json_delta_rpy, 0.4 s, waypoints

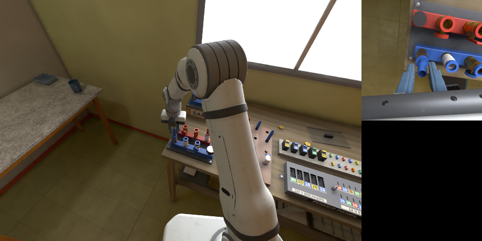R 546 231 106, -1 0 -100, -6 -100 0, 24. Base. Camera 4 156 743, 69 5 -72, 8 -100 0

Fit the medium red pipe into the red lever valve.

{"arm": {"position": {"x": 6.7, "y": -19.7, "z": 35.2}, "grip": 0.26}}
